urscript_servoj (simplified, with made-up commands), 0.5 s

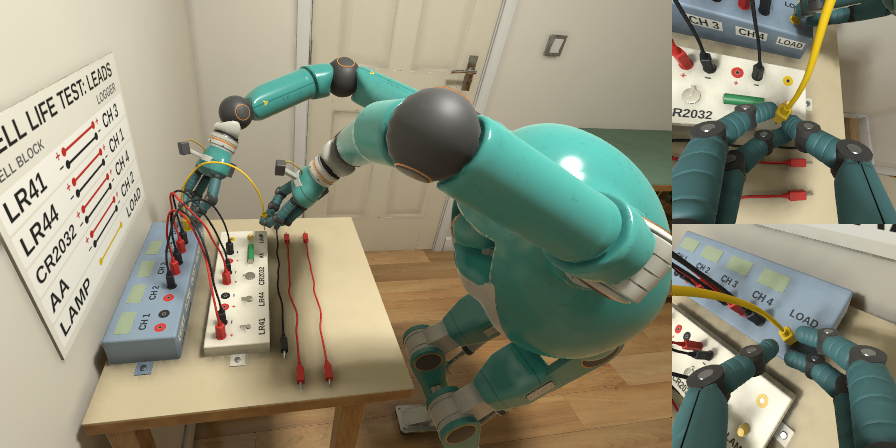R joints 128 68 -101 79 -53 40 -96, 705 -149 89, 39 52 -76, 56 -79 -26, 9, tips 0 -13 144, 12 18 146, -12 7 144. L joints 149 32 -104 105 -112 61 31, 547 -114 102, 63 -20 -75, -1 -97 25, 0, tips 0 7 144, 12 -14 147, -12 1 144. Torso joints 323. Base. Camera 553 550 526, -18 -82 -55, -98 16 8
right: servoj([2.2389, 1.1874, -1.7622, 1.3754, -0.9232, 0.7047, -1.6792])
right: rq_move(237)
right: set_thumb([0.000, -0.013, 0.144])
right: set_index([0.012, 0.018, 0.146])
right: set_middle([-0.012, 0.007, 0.144])
left: servoj([2.6073, 0.5598, -1.8191, 1.8310, -1.9559, 1.0606, 0.5391])
left: rq_move(255)
left: set_thumb([0.000, 0.007, 0.144])
left: set_index([0.012, -0.014, 0.147])
left: set_middle([-0.012, 0.001, 0.144])
set_torso([0.323])
set_base([0.000, 0.000, 0.0000])

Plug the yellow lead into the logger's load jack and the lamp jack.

right: servoj([2.3108, 1.3997, -1.7242, 1.5007, -0.9254, 0.8929, -1.7368])
right: rq_move(219)
right: set_thumb([0.000, -0.018, 0.145])
right: set_index([0.012, 0.017, 0.146])
right: set_middle([-0.012, 0.016, 0.147])
left: servoj([2.5546, 0.4709, -1.8393, 1.6792, -1.9781, 1.0415, 0.4795])
left: set_thumb([0.000, -0.005, 0.138])
left: set_index([0.012, 0.000, 0.142])
left: set_middle([-0.012, 0.008, 0.140])
